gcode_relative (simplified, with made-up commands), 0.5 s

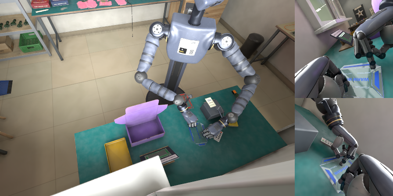R 528 143 800, 20 30 -93, 60 72 36, 0, tips 21 44 80, 18 45 123, 6 44 74, -10 41 66, -22 39 60. L 576 210 792, 16 -42 -89, -72 57 -40, 0, tips 22 -44 80, 18 -43 123, 6 -44 74, -10 -40 66, -22 -39 60. Base. Camera 1010 -158 1784, -54 -5 -84, -18 98 6

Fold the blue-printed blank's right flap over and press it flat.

T1 G91 G1 X63.6 Y-26.6 Z-5.8 A3.9 B0.6 C-10.8 S0.0
